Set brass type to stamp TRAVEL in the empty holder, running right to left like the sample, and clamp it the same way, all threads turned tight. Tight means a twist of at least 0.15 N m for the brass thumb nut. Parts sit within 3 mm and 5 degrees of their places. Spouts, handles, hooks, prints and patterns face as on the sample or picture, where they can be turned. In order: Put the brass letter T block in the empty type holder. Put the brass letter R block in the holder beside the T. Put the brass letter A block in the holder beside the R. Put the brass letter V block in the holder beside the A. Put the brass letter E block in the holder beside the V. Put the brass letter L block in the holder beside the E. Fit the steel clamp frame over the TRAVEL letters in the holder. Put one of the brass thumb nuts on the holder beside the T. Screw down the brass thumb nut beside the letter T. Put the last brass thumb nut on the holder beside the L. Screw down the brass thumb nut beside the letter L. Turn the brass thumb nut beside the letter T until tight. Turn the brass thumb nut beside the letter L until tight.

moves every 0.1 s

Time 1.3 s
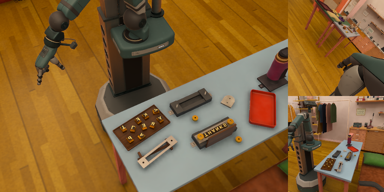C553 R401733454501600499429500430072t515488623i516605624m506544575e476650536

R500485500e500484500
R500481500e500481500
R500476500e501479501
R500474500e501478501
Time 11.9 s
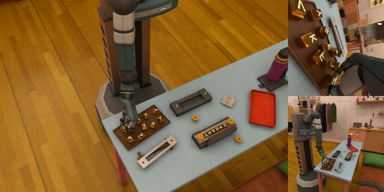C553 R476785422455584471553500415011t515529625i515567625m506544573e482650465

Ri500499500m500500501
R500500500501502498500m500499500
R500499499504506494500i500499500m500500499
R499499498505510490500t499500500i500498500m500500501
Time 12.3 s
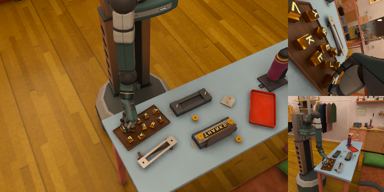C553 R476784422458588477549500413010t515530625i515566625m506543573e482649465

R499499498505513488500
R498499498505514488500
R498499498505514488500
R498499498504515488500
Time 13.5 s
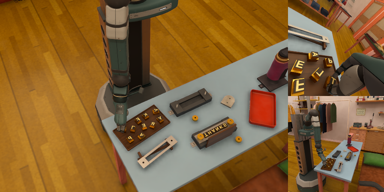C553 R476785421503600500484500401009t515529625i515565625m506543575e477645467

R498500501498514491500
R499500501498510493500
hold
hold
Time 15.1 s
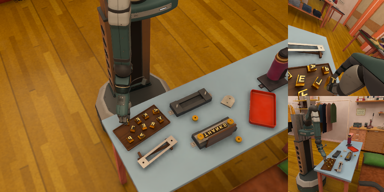C553 R482771425511599497478500403007t515532625i515563626m506544569e480634472

R544493521500490500500t501506498m500500498
R548496522500489500500
R548496523500488500500
R548496524500488500500
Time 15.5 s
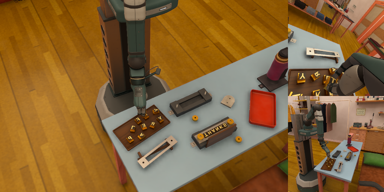C553 R501770434511599499494499400007t515531624i515563626m506544568e491631474

R549497523501488500500
R549496522501487499500
R549496523500487500500
R548496524500487500500
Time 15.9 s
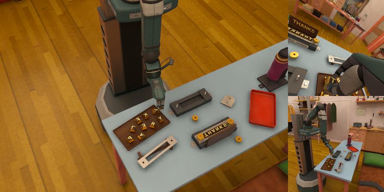C553 R520768444511599501513500401007t516531624i515563626m506544568e504629477

R548496523500487499500
R547496522500487499500
R543497521500488500500
R538497519500489500500
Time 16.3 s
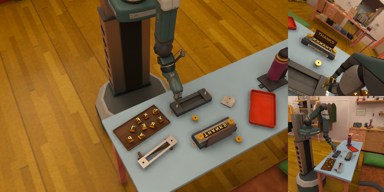C553 R537767453510599503530500405007t516531624i515563626m506544568e516627482

R531499515500491500500
R524501512500493500500
R516503508
R508502504
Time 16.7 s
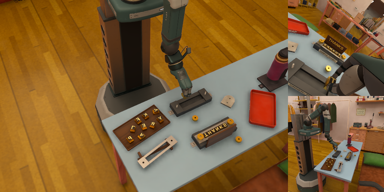C553 R546768457510599504538500408007t516531624i515563626m506544568e523628486

R503500501500500499500
R501499500500500500500
hold
hold
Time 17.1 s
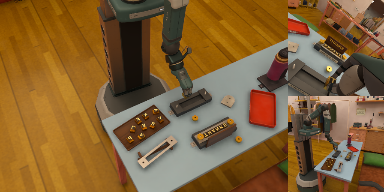C553 R546768457510599504538500408007t516531624i515563626m506544568e523628486

R498508497
R495516493500501501500
R494520490
R495517491
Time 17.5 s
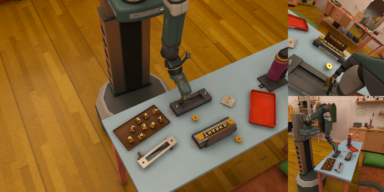C553 R545774455509599504537500407007t516531624i515563626m506544568e523633482

R497510495499500500500
hold
R499500499500500500500
hold
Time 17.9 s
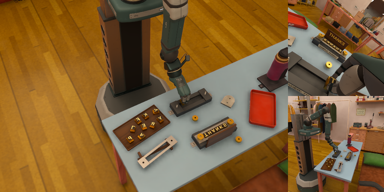C553 R544776454509600504537500407007t516531624i515563626m506544568e523636481

hold
hold
R500502500
R500504500
R500505500
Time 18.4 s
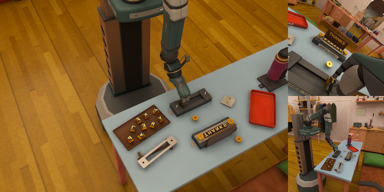C553 R544777454509600504537500407007t516531624i515563626m506544568e524637480

R500505500
R500506500
R500506500
R500506500
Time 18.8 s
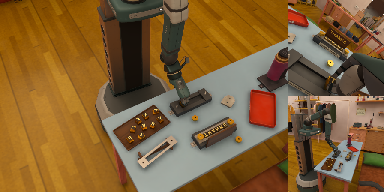C553 R544780454509600504537500407007t516531624i515563626m506544568e524639479

R500505500
R500505500
R500505500
R499505500
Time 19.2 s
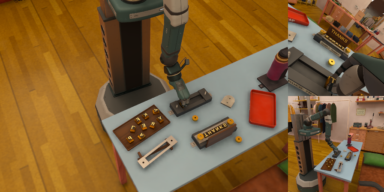C553 R544782454509600504537500407007t516531624i515563626m506544568e525641478

R497503499
R497500498500501500500
R498500499
hold
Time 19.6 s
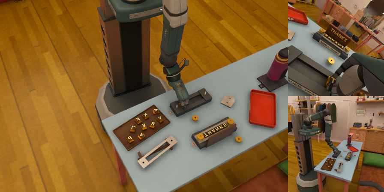C553 R543783453509600504536500407007t516531624i515563626m506544568e524642478

R499500500
hold
hold
Rt499506499i501494498
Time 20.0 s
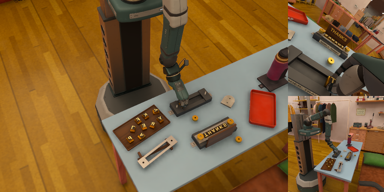C553 R543782453509600504536500407007t516531625i515563626m506544568e524642477

R500499500t499502500i500498500
Rt500499500i500501500
R500497500t500498500i499503500
R499490499499499500500t501496500i500505500
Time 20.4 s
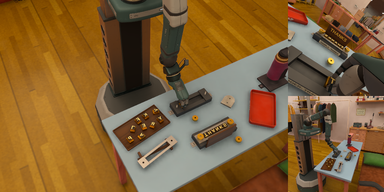C553 R543782453509600503536500407010t515529625i515564626m506544568e524642478

R496484498498498501500t500494499i500506499m500500502
R491485494495495504500t500496499i500504499m500499503
R486489490493492507500t500498500i500501500m500500505
R483495488491490509500m500499503
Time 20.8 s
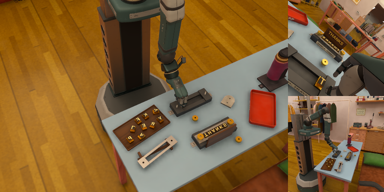C553 R539776450502600496544495410017t515524624i515569626m506543572e521637479

R481499487490489510500t500501500i500499500m500500502
R481501487489489511500m500500502
R481501487489489511500
R481502487490489511500
